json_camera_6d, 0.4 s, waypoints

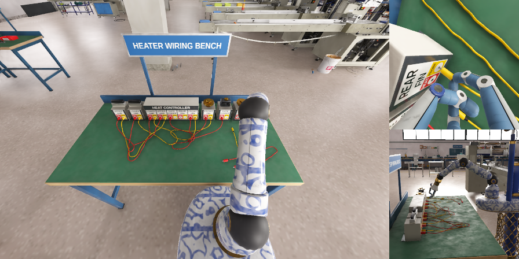R 360 -66 943, 2 25 97, -1 97 -25, 13, tips 0 27 99, 8 2 142, -8 3 144. Base. Head 0 49. Camera 712, 0 -66 -75
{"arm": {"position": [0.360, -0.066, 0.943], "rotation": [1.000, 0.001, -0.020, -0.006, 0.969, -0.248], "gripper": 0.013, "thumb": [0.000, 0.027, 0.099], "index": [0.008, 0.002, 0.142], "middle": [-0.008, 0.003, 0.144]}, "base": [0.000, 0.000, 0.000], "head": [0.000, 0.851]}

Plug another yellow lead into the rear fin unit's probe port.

{"arm": {"position": [0.357, -0.077, 0.950], "rotation": [1.000, 0.001, -0.020, -0.006, 0.969, -0.246], "gripper": 0.000, "thumb": [0.000, 0.027, 0.099], "index": [-0.003, -0.001, 0.137], "middle": [0.002, 0.001, 0.138]}, "base": [0.000, 0.000, 0.000], "head": [0.010, 0.854]}
